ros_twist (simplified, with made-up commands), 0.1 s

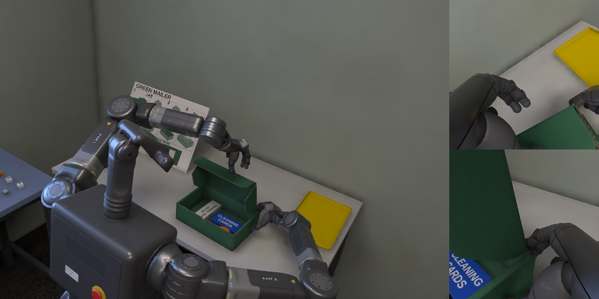R 577 -135 50, -11 60 -79, 88 43 21, 57, tips 15 11 125, 23 83 125, 7 83 125, -10 40 66, -21 39 59. L 539 -56 255, 9 -14 -99, -100 1 -9, 52, tips 15 -14 124, 24 -81 126, 6 -81 125, -10 -40 66, -21 -39 60. Base. Camera -464 -601 1016, 73 45 -52, 57 -81 10

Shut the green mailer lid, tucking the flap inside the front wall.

right_twist: {linear: {x: 0.000, y: 0.000, z: 0.000}, angular: {x: 0.00, y: 0.00, z: 0.00}}
right_gripper: {position: 0.058}
right_thumb: {thumb_x: 0.000, thumb_y: 0.000, thumb_z: 0.000}
right_index: {index_x: 0.000, index_y: 0.000, index_z: 0.000}
right_middle: {middle_x: 0.000, middle_y: 0.000, middle_z: 0.000}
right_ring: {ring_x: 0.000, ring_y: 0.000, ring_z: 0.000}
right_little: {little_x: 0.000, little_y: 0.000, little_z: 0.000}
left_twist: {linear: {x: -0.120, y: -0.002, z: -0.105}, angular: {x: 0.06, y: 0.19, z: -0.02}}
left_gripper: {position: 0.054}
left_thumb: {thumb_x: 0.000, thumb_y: 0.000, thumb_z: 0.000}
left_index: {index_x: 0.000, index_y: 0.000, index_z: 0.000}
left_middle: {middle_x: 0.000, middle_y: 0.000, middle_z: 0.000}
left_ring: {ring_x: 0.000, ring_y: 0.000, ring_z: 0.000}
left_little: {little_x: 0.000, little_y: 0.000, little_z: 0.000}
cmd_vel: {linear: {x: 0.000, y: 0.000}, angular: {z: 0.00}}
